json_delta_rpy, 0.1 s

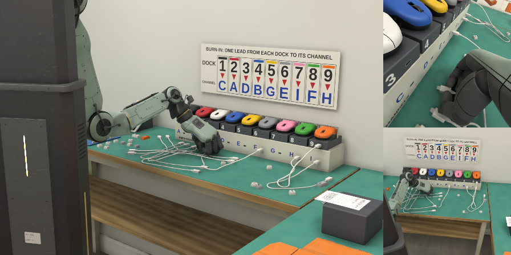R 494 -364 -2, 35 -9 -93, -41 -91 -7, 1, tips 23 42 128, 24 71 130, 8 53 89, -14 49 79. Base. Camera -1298 -672 552, 95 20 -24, 21 -98 0

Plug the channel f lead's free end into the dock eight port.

{"arm": {"grip": 0.00, "thumb": {"thumb_x": 0.2, "thumb_y": 2.4, "thumb_z": -1.9}, "index": {"index_x": 0.6, "index_y": -2.7, "index_z": -1.8}, "middle": {"middle_x": 0.0, "middle_y": 0.4, "middle_z": -0.9}, "ring": {"ring_x": 0.0, "ring_y": 0.0, "ring_z": -0.9}}}
